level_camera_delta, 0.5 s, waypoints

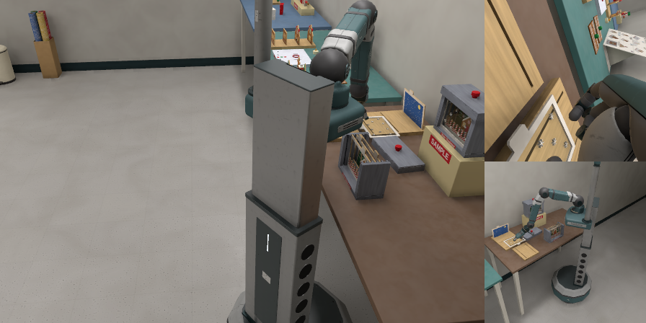R 560 893 1767, 49 87 5, -10 0 100, 32, tips 16 15 108, 16 80 109, 6 44 74. Base. Camera 974, 0 54 84, 100 0 0

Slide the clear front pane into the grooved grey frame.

R501490500500500500503t500497505i499504507m500500500
